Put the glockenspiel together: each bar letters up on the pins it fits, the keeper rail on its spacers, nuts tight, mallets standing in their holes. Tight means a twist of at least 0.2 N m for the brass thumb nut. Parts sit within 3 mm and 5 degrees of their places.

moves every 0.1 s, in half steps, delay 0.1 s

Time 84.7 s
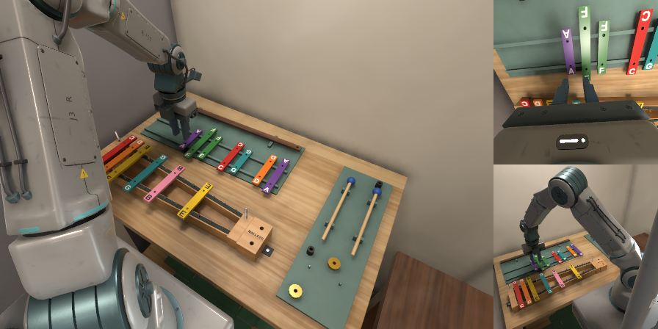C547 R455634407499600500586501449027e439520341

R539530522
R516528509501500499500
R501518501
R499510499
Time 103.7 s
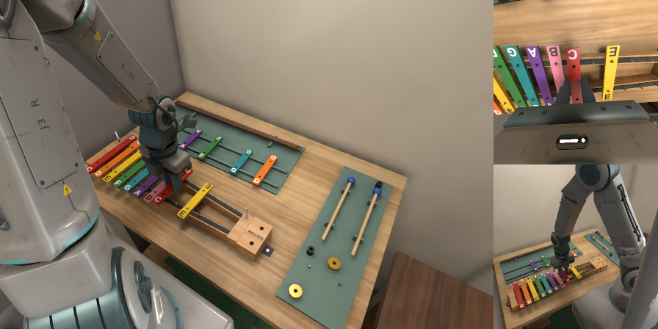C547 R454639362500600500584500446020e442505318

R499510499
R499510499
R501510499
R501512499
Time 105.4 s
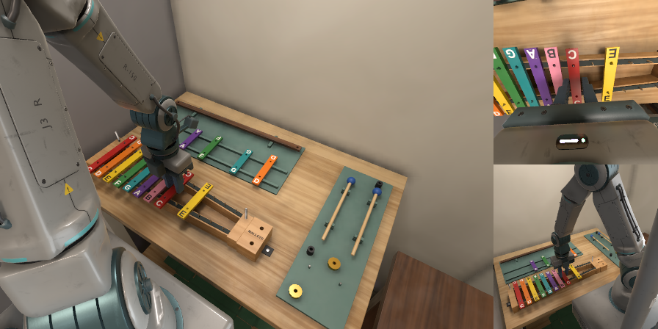C547 R455638362500600500585500447024e442505319

R587480535
R606496541500498500500
R613502542500498500500
R613500542
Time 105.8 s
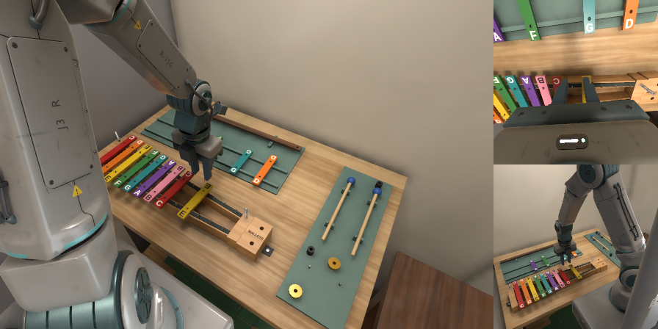C547 R475634370500600500585500448029e449505321

R611500544500498500500
R611500544e544532547
R610502542501498499500
R598506537501498499500
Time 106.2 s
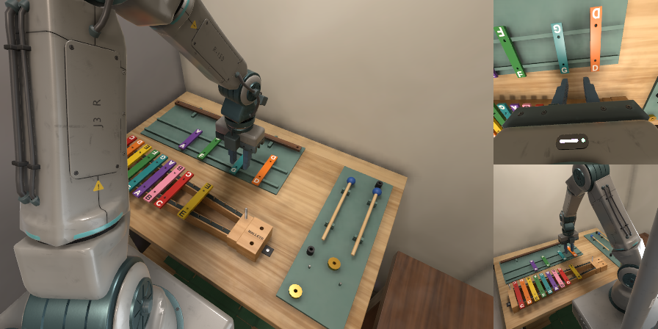C547 R499634379499600499586500449029e459511331

R577518528
R552528520
R523530510
R506524503
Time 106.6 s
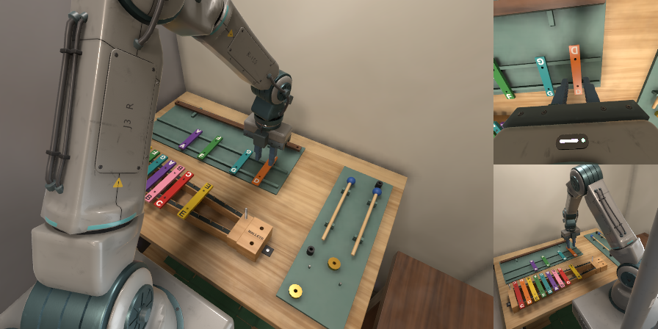C547 R513638385500600499586500450029e468519339

R500512500
R500504500
hold
hold
R500510500
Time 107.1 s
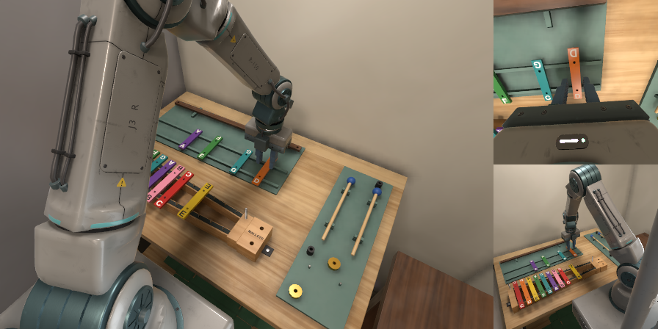C547 R514641385500600500586500450029e470521340

R500522500
R500534500
R500540500
R500528500
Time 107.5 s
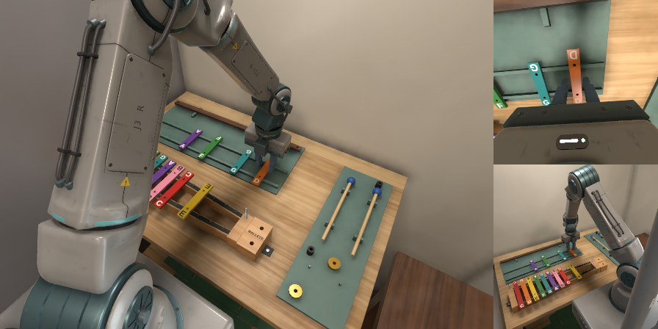C547 R513646385500600500586500450029e471523342

R500512500500500500484
hold
hold
hold
R501498499
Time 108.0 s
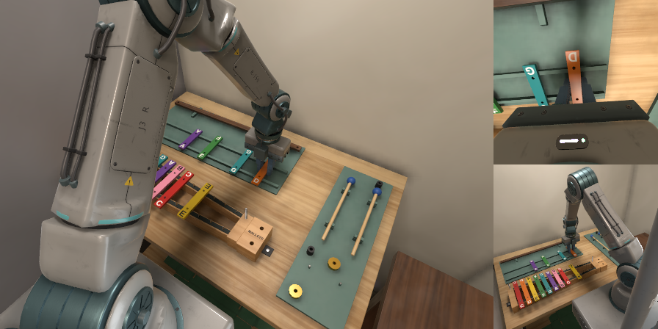C547 R513649385500600500586500450020e472525344

R501488499
R500472500
R496448499
R487432494
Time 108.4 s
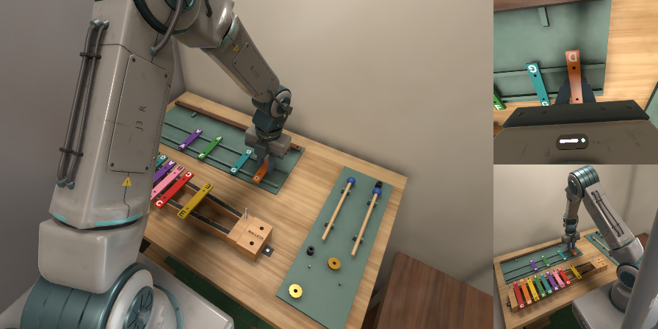C547 R514645385500600500587500450020e471523343

R455442476
R420462458
R399482447500502500500
R394494445e444462452
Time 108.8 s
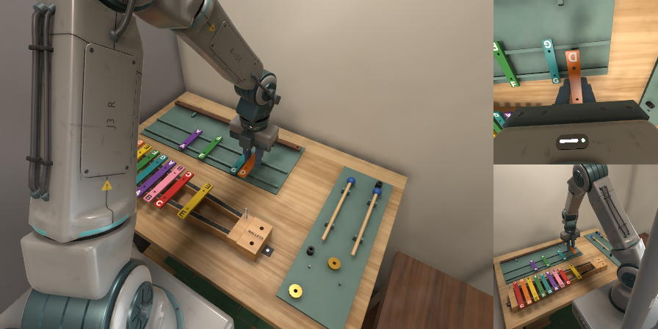C547 R502634379500600500586500450020e464514333

R394500445500502500500
R394500445499502501500
R399498444499504501500
R404500449
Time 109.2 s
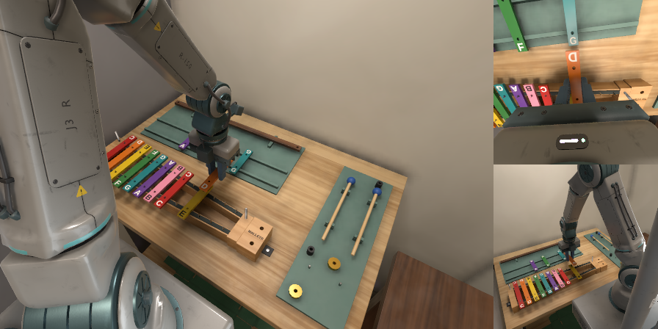C547 R479634367500600500585500448020e453506322

R417504458
R436508467
R462512479
R482516490500502500500
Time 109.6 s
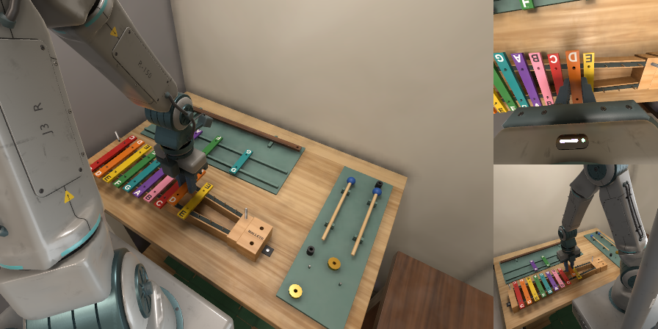C547 R463635358500600500585500447020e447502314

R494514497
R497508500
R500504500
hold
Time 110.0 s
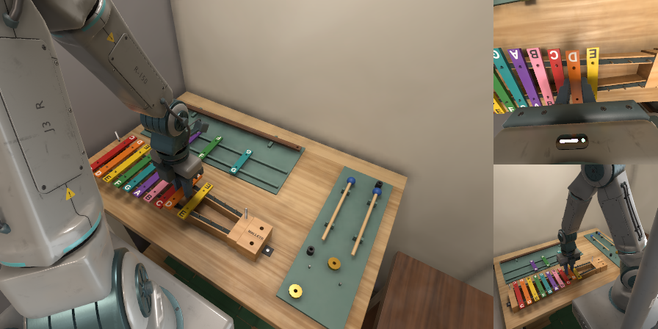C547 R461638358500600500584500446020e446503316

R500502500
hold
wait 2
R503502500
R504504501
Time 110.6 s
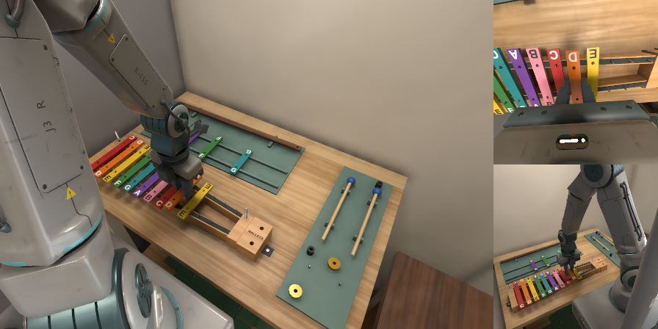C547 R461638357500600500584500446020e446503316

R501508501500498500500
R500510500
R500510500
R500510500
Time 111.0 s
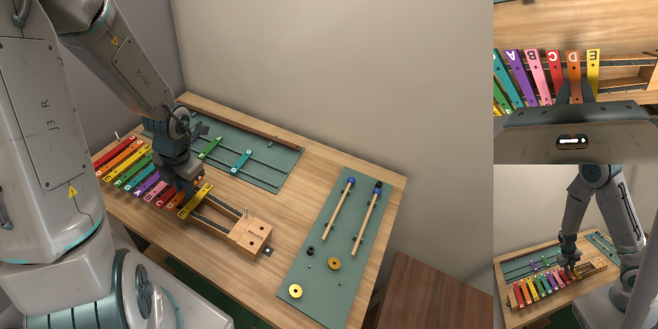C547 R462640358500600500585500447020e446504318

R500512500
R500512500
R500508500
hold
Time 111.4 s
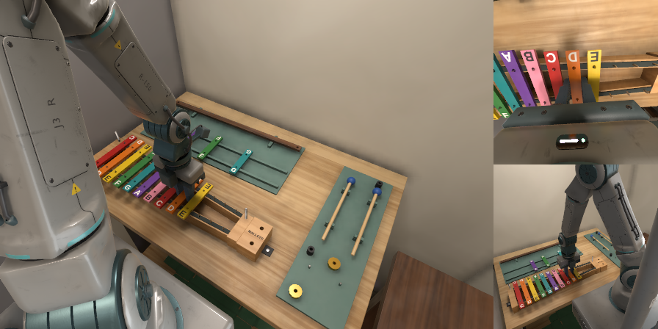C547 R462642358500600500585500447020e446505320

hold
R500500500
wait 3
R500500500500500500510
R500500500500500500504
hold
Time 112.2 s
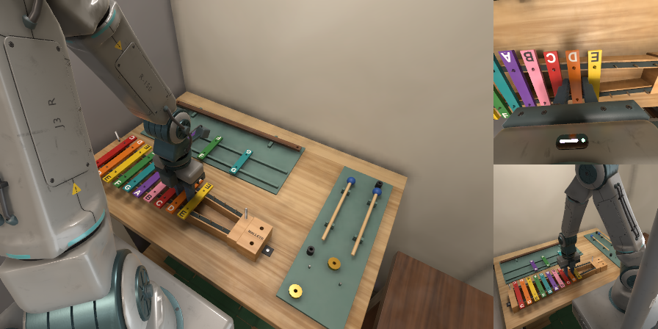C547 R462642358500600500585500447029e446505320

hold
R500496500
R500486500
R503474508
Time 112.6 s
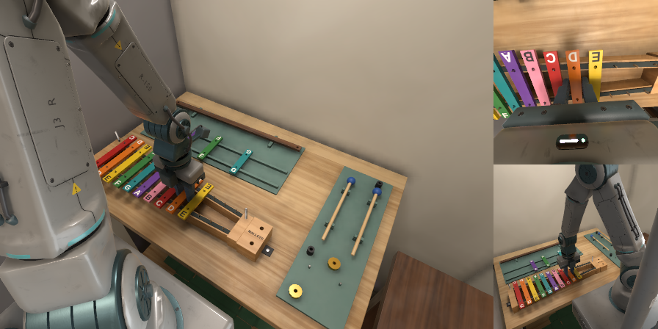C547 R462642358500600500585500447024e446505320

R506460529
R513458557499500499505
R519476590
R524494611500498500500
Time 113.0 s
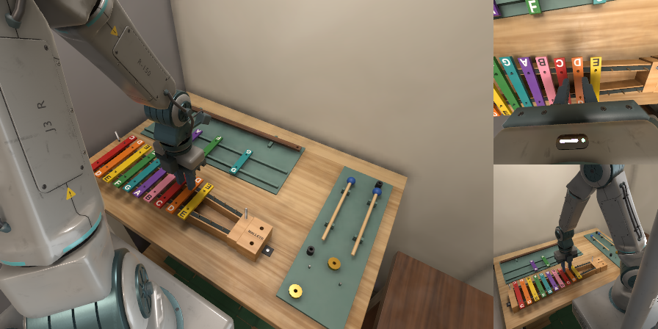C547 R463635364500600500585500447029e446504317

R526502620
R528502619501496501500
R525502616
R521506605500498500500
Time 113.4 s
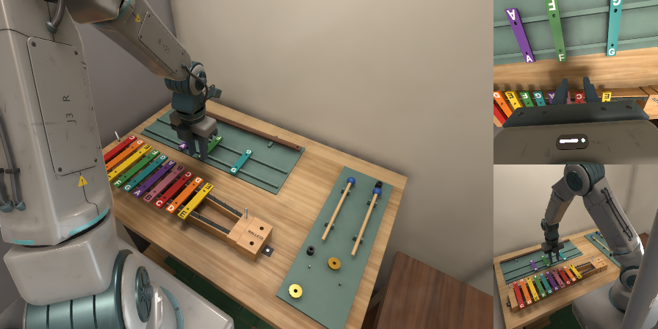C547 R468634389500600500586500449029e446512332

R519518581
R513528555e502540545
R506530527e499528528
R502524507e499514513
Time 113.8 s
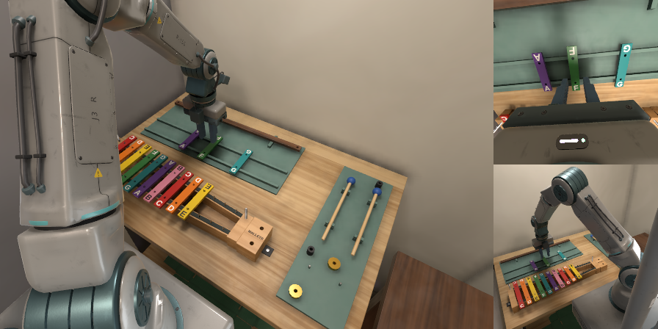C547 R472637407500600499586499450029e447522344

R501512499e502504504
R501504499
R500502500
hold
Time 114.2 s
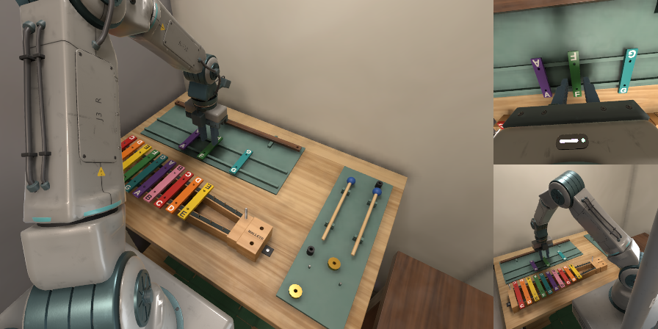C547 R472640408500600500586500450029e447524346

hold
hold
R500510500501498501500
R500522500
R500534500
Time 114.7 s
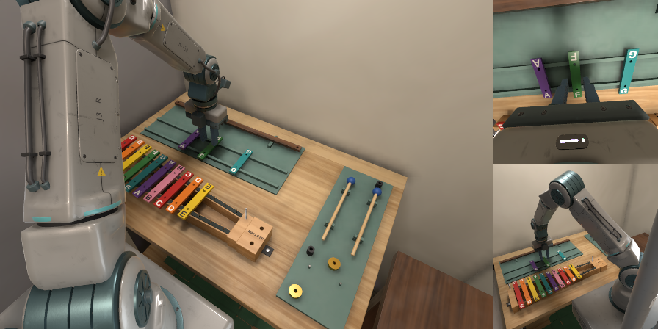C547 R472641408500600500587500450029e448525347

R499538499
R499528499
R500512500501500499484
hold
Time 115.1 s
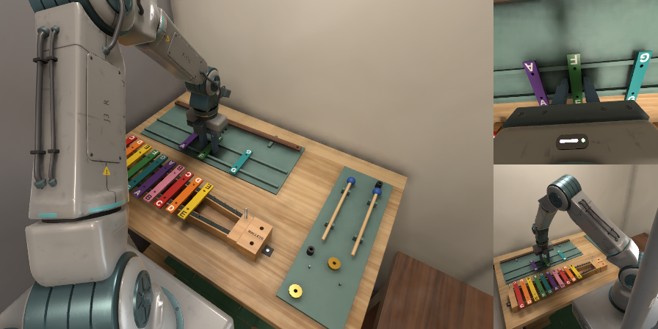C547 R472648408500600500587500450029e449528350

R500500500500500500500
R500500500
R501498499
R501488499500500500504
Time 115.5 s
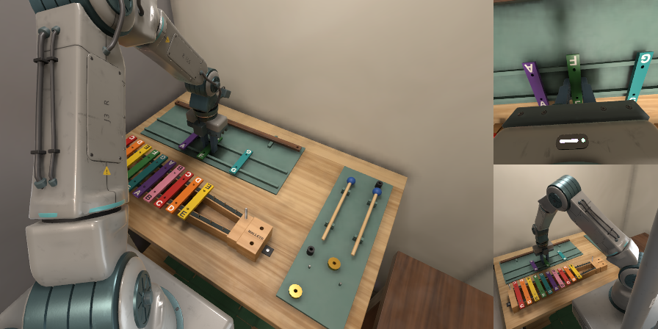C547 R472649408500600501587500450020e448528350

R501472499
R500448497
R499432486
R501442448
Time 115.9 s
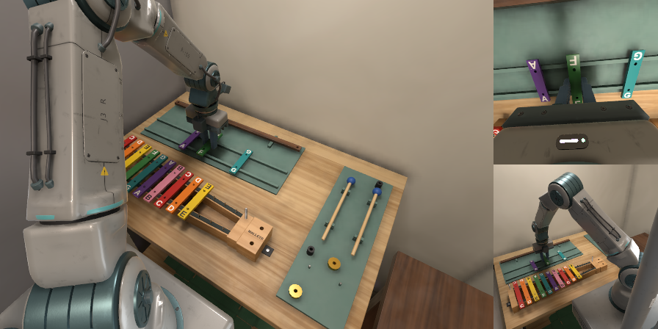C547 R472643407500600501587500450020e448525347

R506462409500502500500
R508482386
R508494381497502500500
R508500381497504500500e504458436
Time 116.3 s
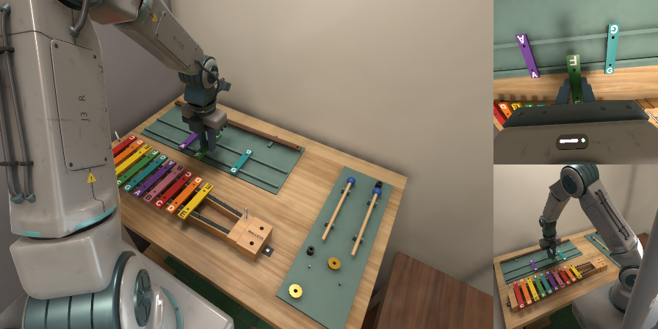C547 R473634391500600501586501450020e449513333

R508498381e505462435
R506498382500502500500
R507500388499502499500
R506504406497502500500
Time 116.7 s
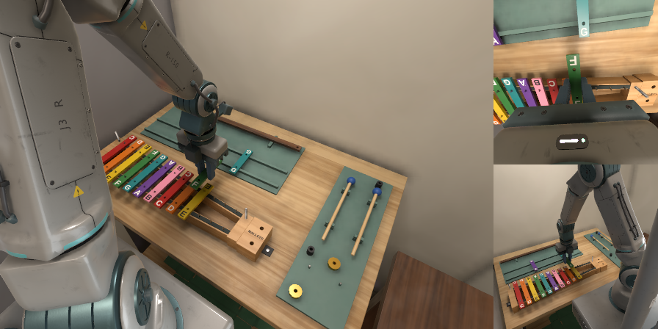C547 R475634365500600501585501448020e451504319

R505508426
R503514455
R502518480
R500514494
